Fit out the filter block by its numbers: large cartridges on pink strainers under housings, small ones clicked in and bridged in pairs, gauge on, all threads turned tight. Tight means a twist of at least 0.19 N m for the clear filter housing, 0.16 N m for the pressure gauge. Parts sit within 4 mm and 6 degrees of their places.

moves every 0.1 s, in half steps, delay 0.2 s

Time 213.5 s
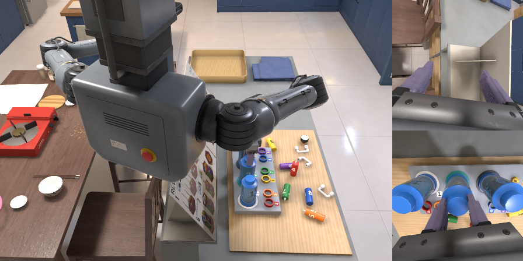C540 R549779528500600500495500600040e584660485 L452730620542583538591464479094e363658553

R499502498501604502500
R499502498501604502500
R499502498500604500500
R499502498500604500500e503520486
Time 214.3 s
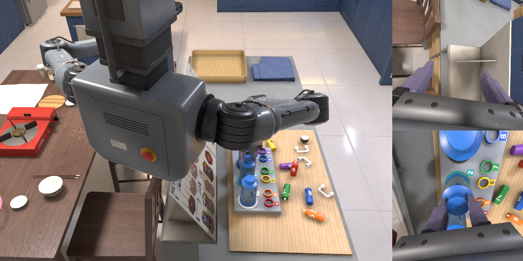C540 R549779528500600501600499509040e586671478 L452730620542583538591464479094e363658553

R498502497499602503500
R496502498499604503500
R496502498499604503500e500518488
R496502498500604504500
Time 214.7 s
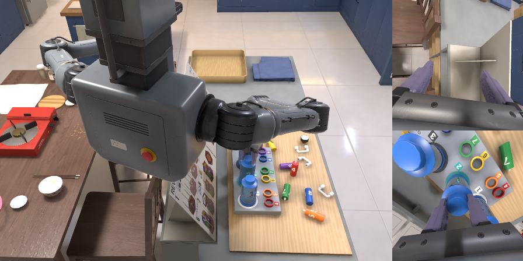C540 R549780528501600501577499436040e586677475 L452730620542583538591464479094e363658553

R496502498502604503500
R494502499501604502500
R494500499501604502500
R494500499503604501500
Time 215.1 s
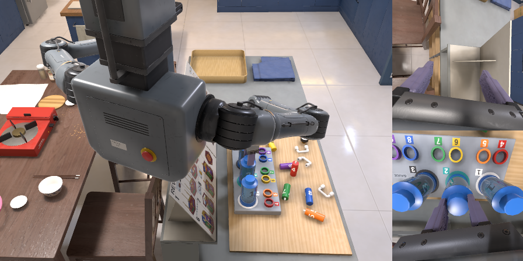C540 R549780528501600500508500400040e586681472 L452730620542583538591464479094e363658553

R496500500503604501500e499516487
R496500500503604501500e503502493
R496500500503602501500e504498495
R496500500503602501500e501502494
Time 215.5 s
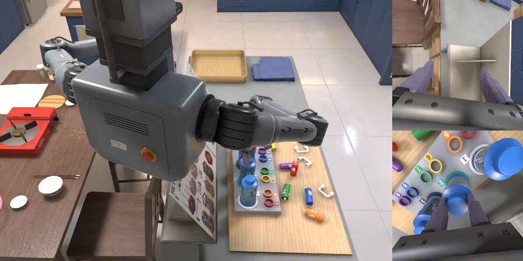C540 R549780528500600499435500424040e585686470 L452730620542583538591464479094e363658553

R497500502503604501500e502498499
R497500502502604499500
R497500502500604500500e500500500
R498500501500602500500
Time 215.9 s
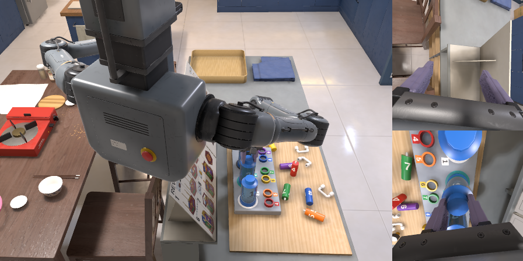C540 R549780528500600500400500492040e585686469 L452730620542583538591464479094e363658553

R498500501500592500500e498506497
R498500501500578500500
R498498501500546500500
R498498501500516500500
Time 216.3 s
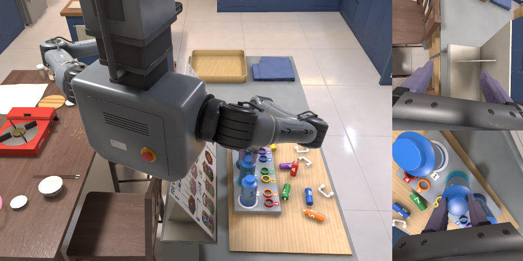C540 R549780528500600500420500560040e585687469 L452730620542583538591464479094e363658552

hold
hold
R498498501500500500510
hold
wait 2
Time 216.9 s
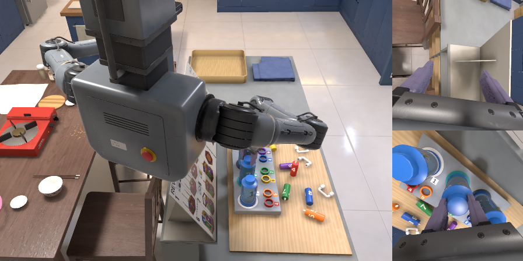C540 R549780528500600500429500571040e584688469 L452730620542583538591464479094e363658553

R502500499
hold
R502502499500494500500
R500500500500466500500
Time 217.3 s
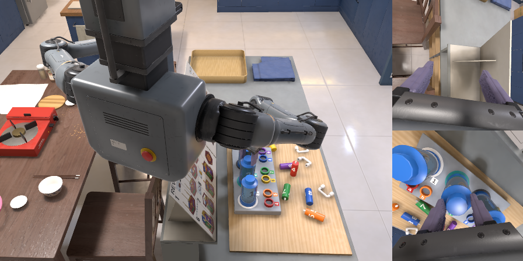C540 R549780528500600500429500571050e584688469 L452730620542583538591464479094e363658552

R500500500500432500500
R500500500500408500500
R500500500500396500500e507476512
R500500500502392499500
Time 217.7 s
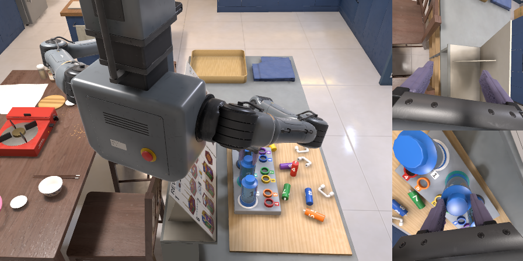C540 R549780528500600500409500542050e585687469 L452730620542583538591464479094e363658553

R501498502502392499500
R500500500499392498500
R500500500499390498500
R500500500500390500500e504472514
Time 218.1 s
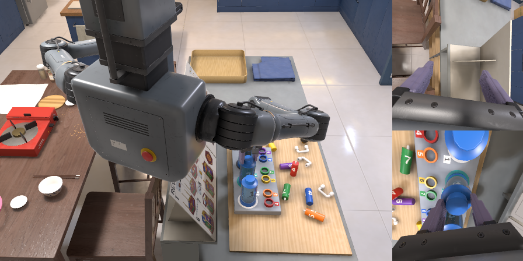C540 R549780528500600501407500463050e586682471 L452730620542583538591464479094e363658553

R500500500500390500500
R500500500500392500500
R500500500500392500500
R500498500500390500500
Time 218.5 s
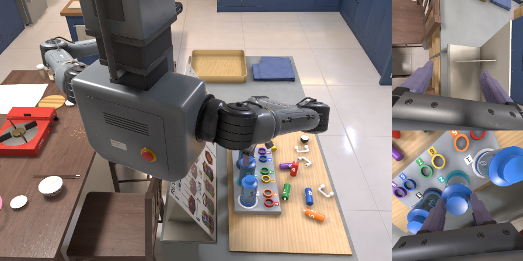C540 R549780528500600501465501406050e586677474 L452730620542583538591464479094e363658552

R500498500500390500500e499470517
R500500500502390499500
R500500500502392499500
R499500498499392498500
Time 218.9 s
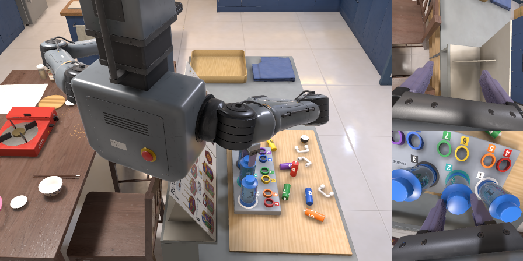C540 R549780528500600500546500411050e586672478 L452730620542583538591464479094e363658553

R500500500499390498500e494470520
R501500502500390500500
R500500500500392500500
R500500500500392500500
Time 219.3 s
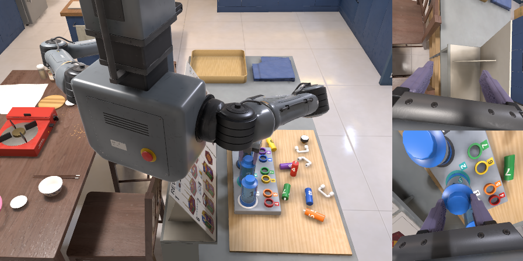C540 R549780528500600500597500474050e585666481 L452730620542583538591464479094e363658553

R500500500500392500485e497488507
R500498500500402500500e502502496
R501500497500424500500
R500500500500486500500
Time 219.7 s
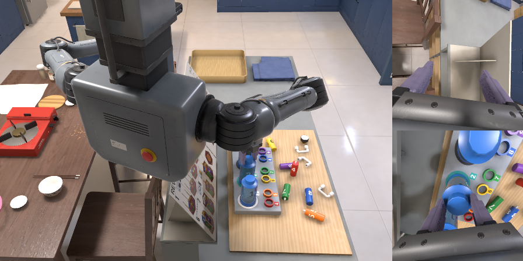C540 R549780528500600501585500552050e584662484 L452730620542583538591464479094e363658552

R497500499500550500500
R497502499500590500500
R497502499501606502494
R497502499501610502500
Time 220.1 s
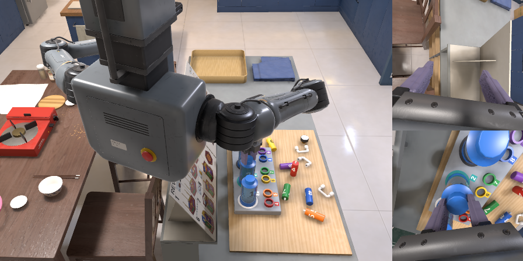C540 R549780528500600500587500549041e585663483 L452730620542583538591464479094e363658553

R497502499501612502500
R497502499501612502500
R497502499499612503500
R497502499499612503500
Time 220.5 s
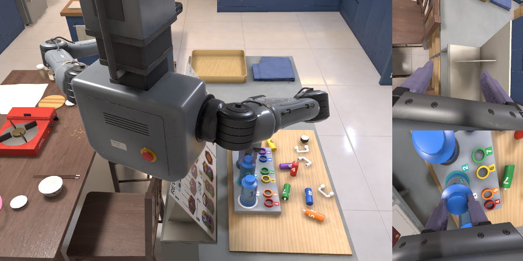C540 R549780528501600501595500469040e586670479 L452730620542583538591464479094e363658553

R497502499501612502500e502522485
R497502499501612502500
R497502499501612502500e503514486
R497502499502612503500
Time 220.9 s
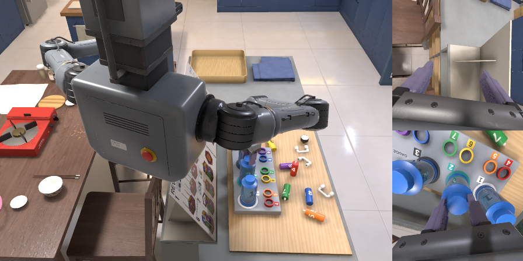C540 R549780528501600500541500409040e586675476 L452730620542583538591464479094e363658552

R497502499502612503500
R497502499503610501500
R497502499503610501500e499520487
R497502499503612501500
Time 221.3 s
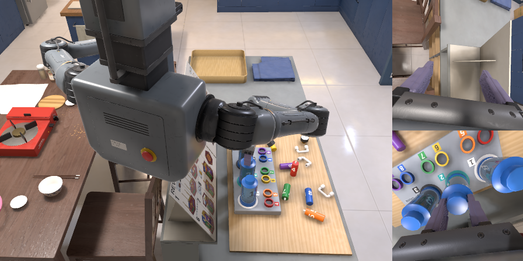C540 R549780528500600500461500408040e586680473 L452730620542583538591464479094e363658553

R497502499503612501500
R497502499500612500500
R497502499500612500500
R497502499500610500500e497510492
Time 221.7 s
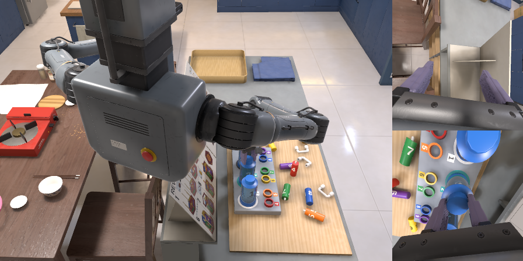C540 R549780528500600500405500467040e585684471 L452730620542583538591464479094e363658553

R497502499500610500500
R497502499500600500500
R497502499500584500500
R497500499500550500500e501504497
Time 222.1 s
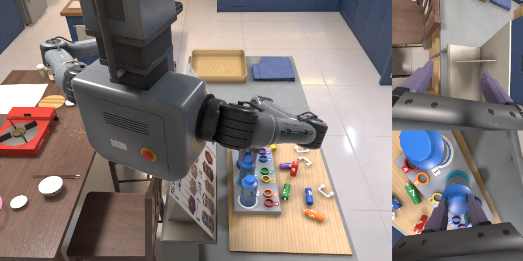C540 R549780528500600500411500547040e584688469 L452730620542583538591464479094e363658553

hold
hold
hold
R497500499500500500510
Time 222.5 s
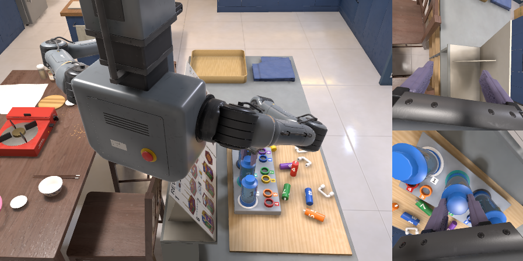C540 R549780528500600500429500571040e584689468 L452730620542583538591464479094e363658553

hold
hold
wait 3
R500500500500496500500
R500500500500466500500
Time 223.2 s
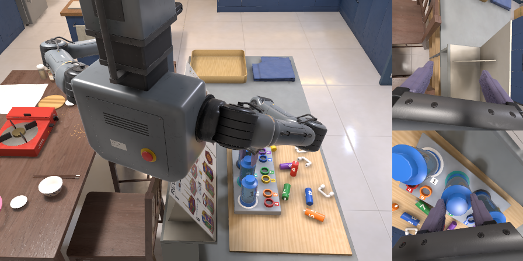C540 R548780528500600500429500571050e584689468 L452730620542583538591464479094e363658552

R500500500500432500500
R503500501500410500500
R500500500500398500500
R500500500500392500500e507476512
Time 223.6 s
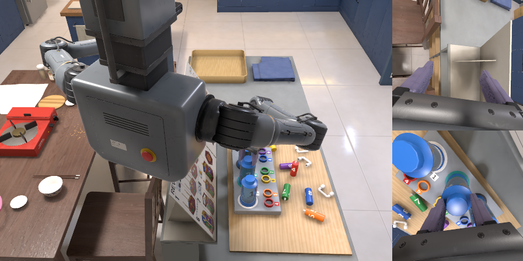C540 R549780528500600500413500550050e584688469 L452730620542583538591464479094e363658552

R500500500500390500500
R503500501502390499500
R500500500502390499500
R499500498499392498500e502474515
